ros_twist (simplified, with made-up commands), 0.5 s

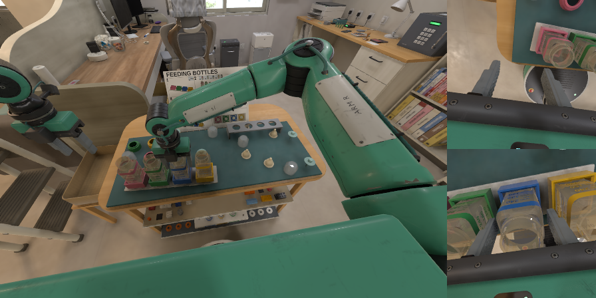R 467 105 816, 1 0 -100, -5 -100 0, 73. L 477 369 937, 0 0 -100, -6 -100 0, 62. Base. Camera 131 -10 1278, 64 -10 -76, -15 -99 0

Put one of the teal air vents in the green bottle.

right_twist: {linear: {x: -0.001, y: 0.000, z: 0.083}, angular: {x: 0.00, y: 0.00, z: 0.00}}
right_gripper: {position: 0.073}
left_twist: {linear: {x: 0.005, y: -0.018, z: -0.007}, angular: {x: 0.00, y: 0.00, z: 0.00}}
left_gripper: {position: 0.059}
cmd_vel: {linear: {x: 0.000, y: 0.000}, angular: {z: 0.000}}
